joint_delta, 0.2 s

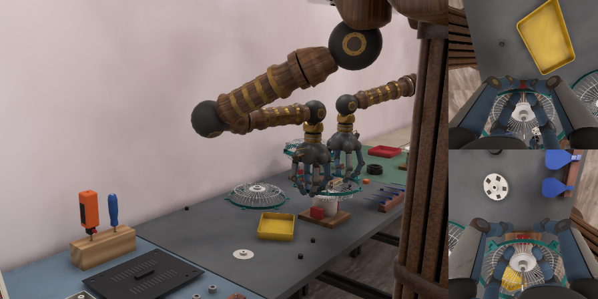R joints 48 78 -114 122 66 -77 -76, 512 -152 145, 0 0 -100, -91 41 0, 64, tips 0 -42 179, 41 0 179, 0 41 178, -42 0 178. L joints 44 64 -112 130 56 -91 -24, 426 75 144, 0 0 -100, 41 91 0, 23, tips 0 22 179, 22 0 179, 0 -21 179, -21 0 178. Torso joints 476. Base. Camera -731 1031 653, 86 -45 -24, -47 -89 0

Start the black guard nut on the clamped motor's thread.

R499502500501502501501501t500500500i500500500m500500500r499500500 L500501502502502498501499t500500500i500500500m500500500r500500500 B500500500
